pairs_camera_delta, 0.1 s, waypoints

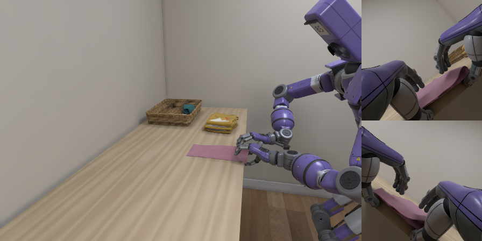R 320 148 1219, -72 67 16, -69 -68 -27, 48, tips 15 16 125, 21 79 126, 4 79 126, -13 79 122. L 294 176 1135, -58 52 63, 56 81 -15, 49, tips 15 -15 124, 21 -79 125, 4 -79 125, -12 -80 122. Base. Camera 1333, -3 -95 -30

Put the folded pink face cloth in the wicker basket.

R: position x=+4 y=-1 z=+0 grip=-11 thumb thumb_x=+0 thumb_y=+5 thumb_z=+0 index index_x=+0 index_y=-7 index_z=+0 middle middle_x=+0 middle_y=-7 middle_z=+0 ring ring_x=+0 ring_y=-6 ring_z=+0 | L: position x=+3 y=+0 z=-2 grip=-9 thumb thumb_x=+0 thumb_y=-3 thumb_z=+0 index index_x=+0 index_y=+6 index_z=+0 middle middle_x=+0 middle_y=+6 middle_z=+0 ring ring_x=+0 ring_y=+6 ring_z=+0 | base forward=+0 left=+0 turn_left=+0.0
